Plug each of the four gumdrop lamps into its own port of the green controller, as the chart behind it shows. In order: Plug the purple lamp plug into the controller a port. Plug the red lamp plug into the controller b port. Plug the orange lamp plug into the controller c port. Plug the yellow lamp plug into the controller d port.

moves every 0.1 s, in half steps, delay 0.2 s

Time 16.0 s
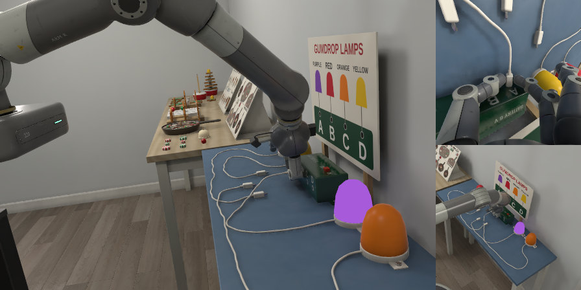C515 R544590498506586550495450586018t500481675i530598674m500522677r470598674e470473425

R499498498t500500501i500516488m500497501r500516488
R491486491t500504499i500510492m500494498r500510492
R481474484497500500500t500502500i500507494m500498500r500507494
R464468481490500500500
R447470484482498498500e475416527
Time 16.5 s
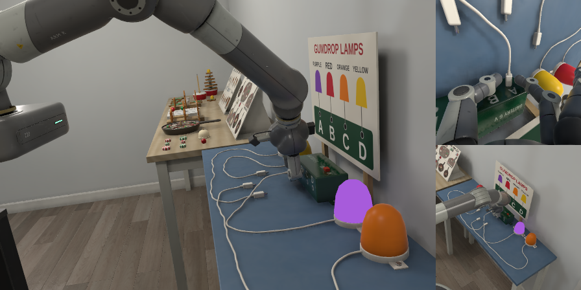C515 R543588497506586550495450587022t500476675i530622659m500521677r470622659e469471425

R443478489473496500500e475414555
R449486487467496499500e475422572
R456494480466496497500
R460500475464498498500
R462504471464498498500
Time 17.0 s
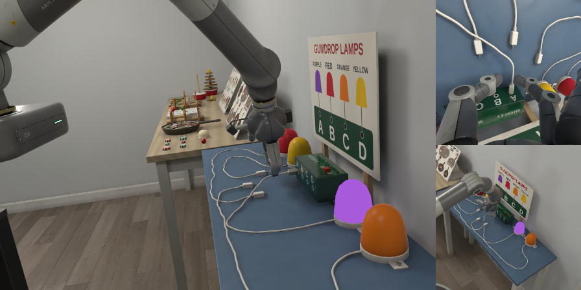C515 R529583492507595530492470595023t500476676i530624657m500522678r470624657e463451433

R465506468466496497500
R467508467470498499500
R468508469474498499500
R480504482484498499500
R494500495
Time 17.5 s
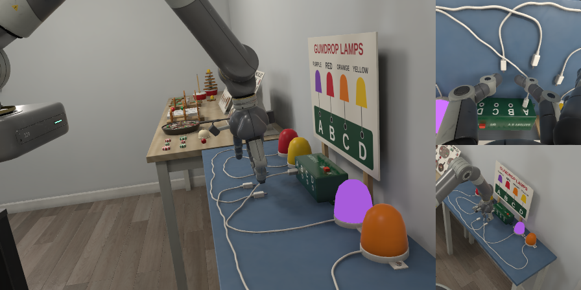C515 R519584482509600502490499600023t500476676i530624657m500522678r470624657e456440453

hold
hold
R513508501
R524518500
R526526499
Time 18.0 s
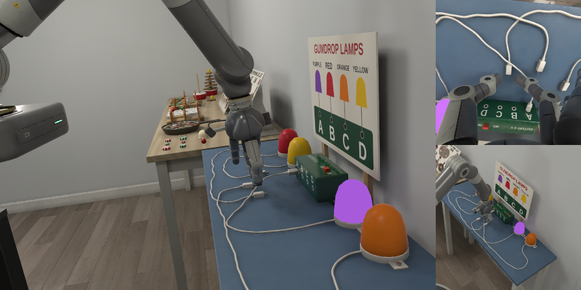C515 R518585481509600497489504599023t500476676i530624657m500522678r470624657e455439457

R519530499
R506532501500500500500
R493534500
R483524500
R476512500
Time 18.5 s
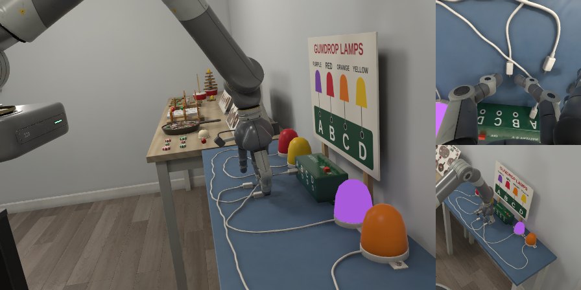C515 R522593481509600497489504599023t500476676i530624657m500522678r470624657e460446458

R477508499
R484510499
R492510499m500503501
Rt500504500m500499501
Rm500498501
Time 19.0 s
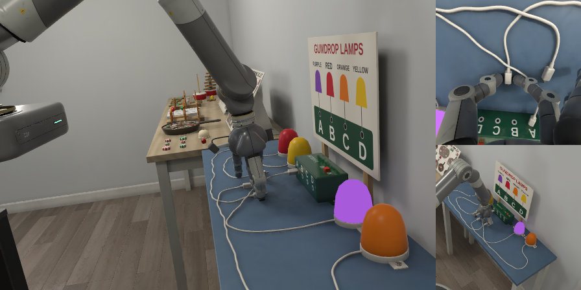C515 R518595481510600498489503599020t500476676i530624657m500520677r470624657e459446459

Rt500505500
R494510499t500505500m500497501
Rt500505500m500497501
Rt500505500m500497501
Rt500505500m500496501
Rt500506498i500499501m500492498r500499501
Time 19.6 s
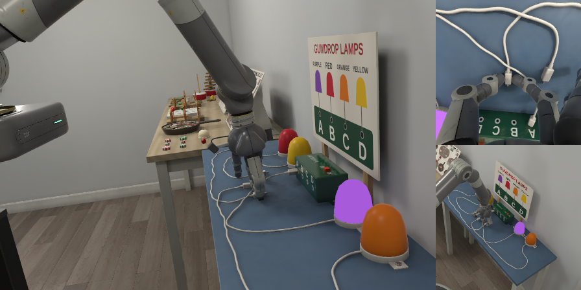C515 R518595481510600498489503599013t500481676i530624657m500517678r470624657e459446459

Rt500518492i500494505m500475488r500494505
Rt500528486i500493506m500460477r500493506
Rt500530484i500492506m500457473r500492506
Ri500492506m500457474r500492506
Ri500492506r500492506
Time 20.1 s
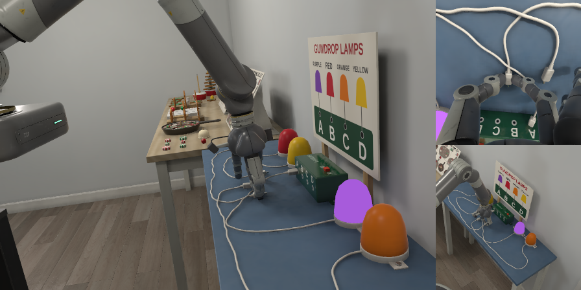C515 R518595481509600497489504599008t500484675i530620661m500515677r470620661e459446459

Ri500492505r500492505
Ri500492505r500492505
R497506500i500492505r500492505
R500488500506500501500i500492505r500492505
R506470501511500502500i500492504r500492504
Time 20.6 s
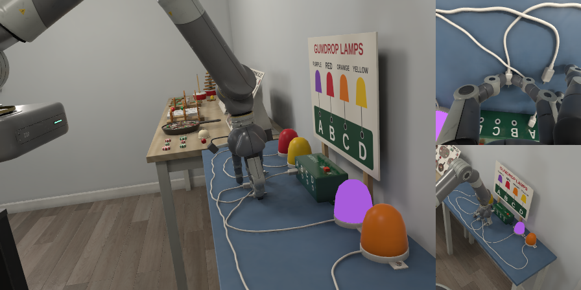C515 R518595481509600497489504599007t500485675i530608669m500515677r470608669e459446459

R522468504520502503500i500493503r500493503
R535478507528504502500i500494502r500495502
R540492508532504504500
R539498509534504503500
R539502509534504503500
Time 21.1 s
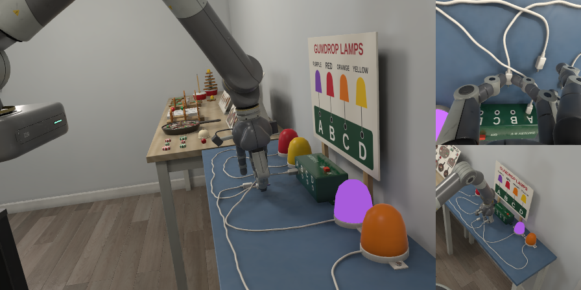C515 R522590483508599511491490599007t500485675i530596675m500515677r470597675e460446446

R540502508534504503500
R545504507534504503500
R546504506533504501500
R544504503523502501500
R536502502513502501500
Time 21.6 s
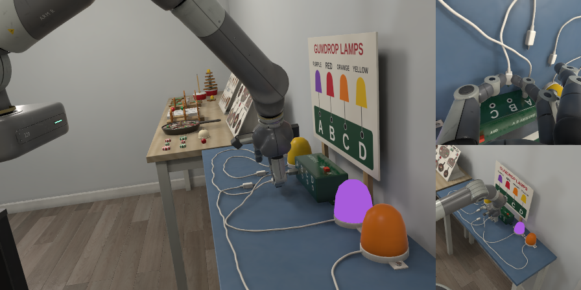C515 R533590486505592540495460592007t500485675i530595676m500515677r470596675e465461423

R520502503
hold
R500500500502500499500
hold
hold
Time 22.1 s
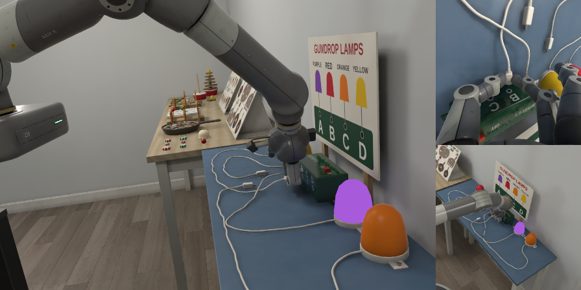C515 R541591487505587550497450587007t500485675i530595676m500515677r470596675e467471418

hold
R507500500500502500500
R514500500
R516500501498502501500
R514500502
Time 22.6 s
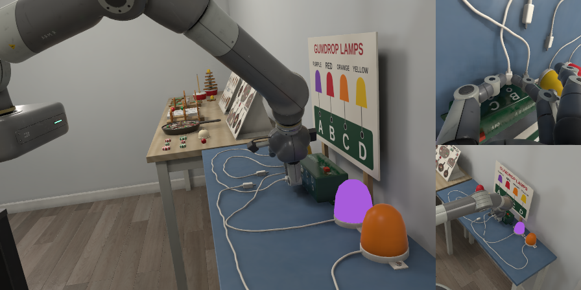C515 R542590487506586550497450586007t500485675i530595676m500515677r470596675e467471417

R511500502500500500500
R510502500
R514502500
R517502500
R519502499
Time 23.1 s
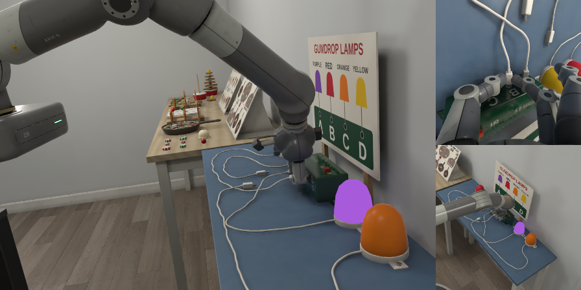C515 R544590488505586550498450587007t500485675i530595676m500515677r470596676e468473419

R522502499
hold
hold
R507502500
R503502498
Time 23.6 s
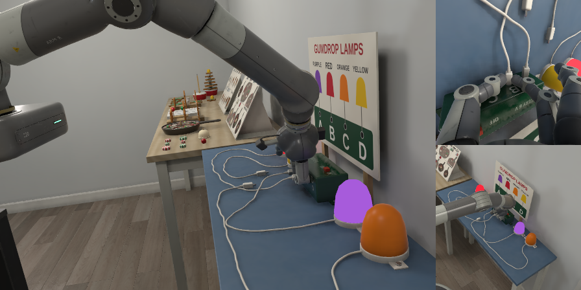C515 R546590488504586550498450587007t500485675i530595676m500515677r470596676e469475421

R499502498
R496502498
hold
hold
R500502497
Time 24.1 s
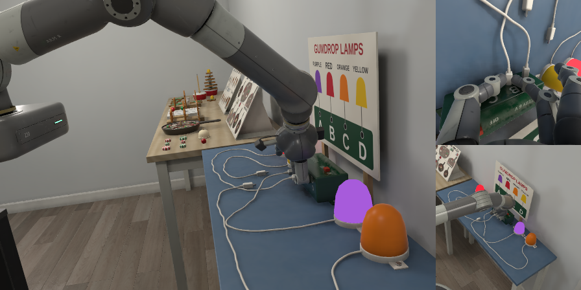C515 R546590488505586550498450587007t500485675i530595676m500515677r470596676e468474420

R503502498t500522489m500466482r500499501
Rt500508497m500487495r500499500
R502500499t500499500m500501500r500500499
Rt500498500m500501500r500501500
Rt500497500m500502500r500501500
Rt500496500m500503500
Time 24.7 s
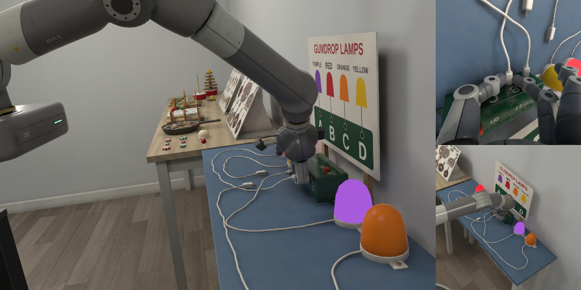C515 R546590487505586550498450587011t500484675i530595676m500517678r470595675e468474420

Rt500493500i500513493m500505500r500514493
Ri500517491r500517491
Ri500521487r500516490
Rm500501500r500512491
Ri500510493r500511491
Rt500499501i500506496r500509492
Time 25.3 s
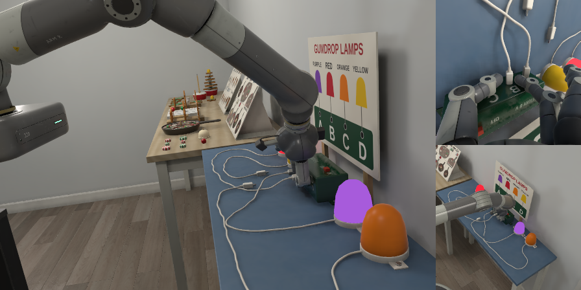C515 R546590487505587550498450587023t500476675i530611667m500523678r470612667e469474420

Rt500499501i500505497r500506495
Ri500504497
R498498501
R491486494t500504499i500499500m500495499r500498502
R480472490t500501500i500501499m500500501r500501500
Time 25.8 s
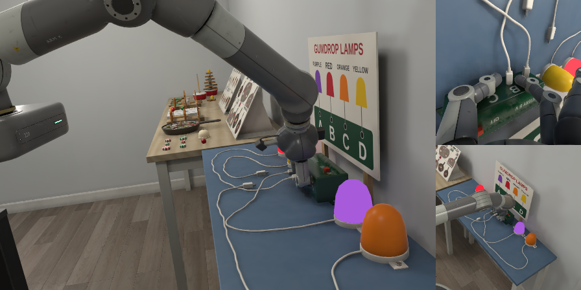C515 R546590487505587550498450587025t500475676i530624658m500523678r470624657e469474420

R458466500490500500500i500504496m500500501
R439470514480500500500i500505496m500501500
R434478528473500500500i500505496
R439488529467500499500i500503497
R444496528464500498500
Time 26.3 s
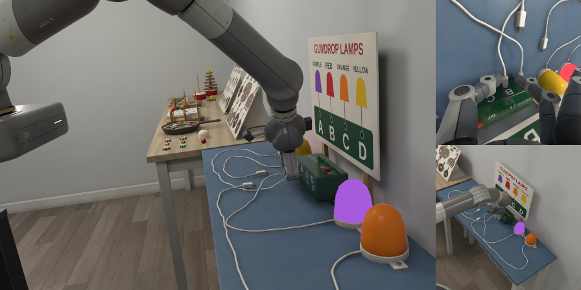C515 R537584488506590543498457590023t500476676i530622659m500522678r470624657e465460422

R446500531464500498500
R447504533466500500500i500503497
R447508533466502500500
R451508531470502499500
R455506527476500497500
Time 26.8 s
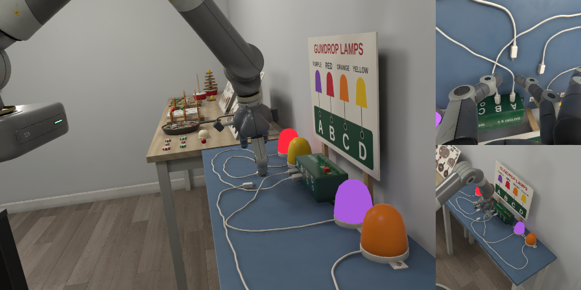C515 R521583495508599514498486599023t500476676i530622659m500522678r470624658e458443450

R472504515484498499500
hold
R500500500
hold
hold
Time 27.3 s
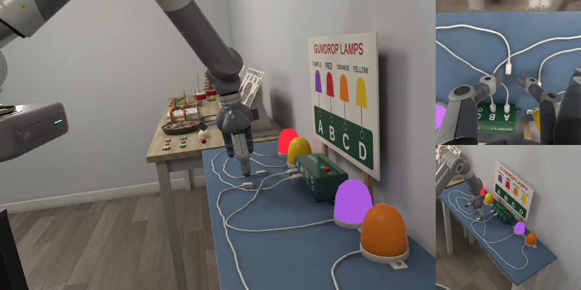C515 R512585500509599496498504600023t500476676i530622659m500522678r470624658e452439469

hold
R507514503
R512528503
R510536503
R503536500
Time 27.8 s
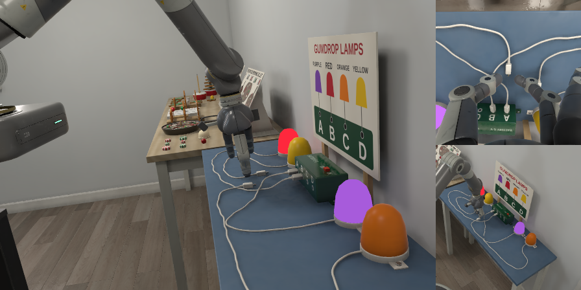C515 R513586500509600496498504600023t500476676i530622659m500522678r470624658e453441470

R496530501
R490524500
R489518498
R492512499
R493512500
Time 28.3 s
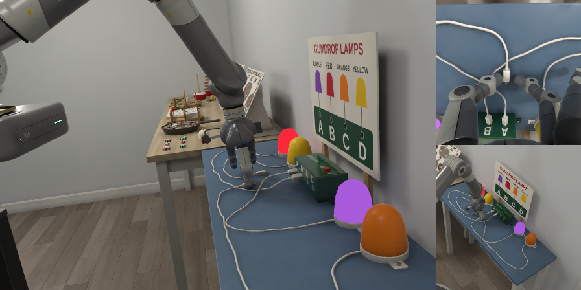C515 R513595501509600496498504600023t500476676i530622659m500522678r470624658e456447472

R493512500501500502500t500504500i500502498m500497501
hold
Rt500500501m500496501
R494512499t500499500i500503497m500495500
Rm500495500
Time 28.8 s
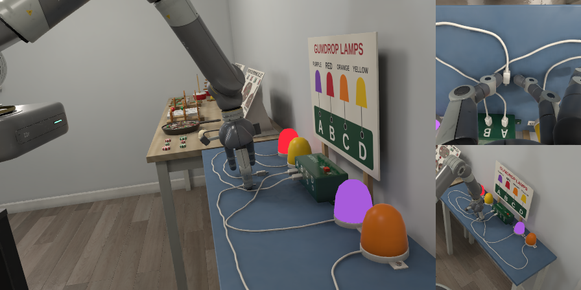C515 R513595500510599496497504600021t500476676i530622660m500521678r470624658e456447472

Rm500495500
Rm500495500
Rm500495500
Rm500495500
Rm500496500
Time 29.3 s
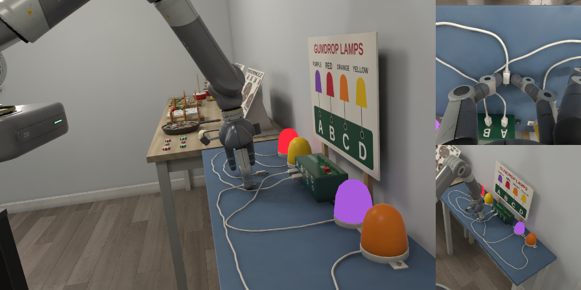C515 R513595501510599496497504600016t500476676i530621660m500514678r470624658e456447472

Rm500496500
Rt500511496i500502498m500485493r500499501
Rt500522491i500499501m500469482r500496504
Rt500531486i500495504m500459472r500492507
Ri500493505r500491507
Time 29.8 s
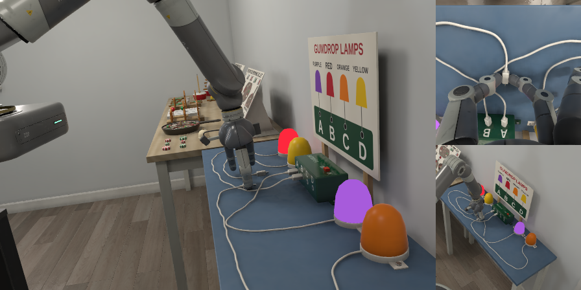C515 R513595501510599496497504600010t500476675i530621661m500509678r470624658e456447472

Ri500492506r500492506
Ri500492505r500492506
Ri500492505r500492505
Ri500493504
R494504502i500493504
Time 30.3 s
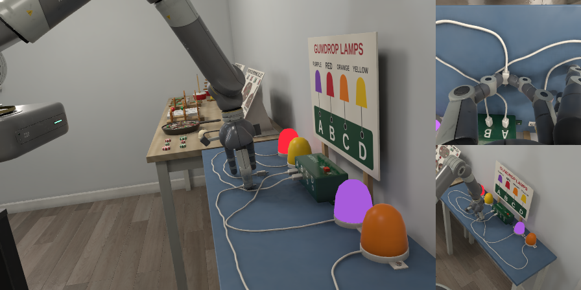C515 R513595500510599496497504600007t500478675i530611668m500508677r470613667e456447473

R494482502504500502500i500493504r500494503
R499456498508500501500i500494503r500493504e487468475
R518440477518500502500e490460441
R534444458528498502500i500497501r500495502e502470403
R548470443536496502500i500497501e517496380
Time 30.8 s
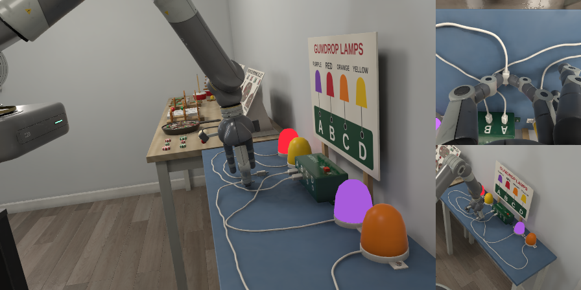C515 R512591500509600498497502600007t500478675i530600674m500508677r470602673e455443470

R553494437537496500500e527524370
R556502438537498500500i500498501r500497501e528542367
R558504436538498502500e525558364
R566514441537496500500e525580369
R570524450534496500500e524598392
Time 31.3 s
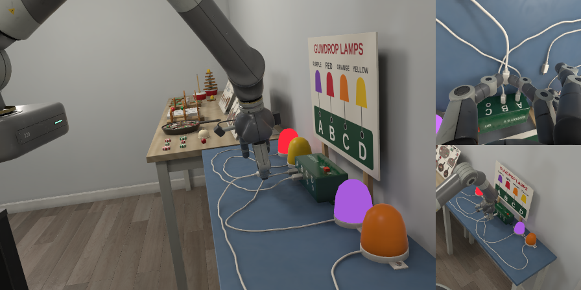C515 R525584487508596528495472596007t500478675i530596676m500508677r470596675e459444440

R559528470522498499500
R543526491509500499500
R521516502504502499500
hold
R500500497
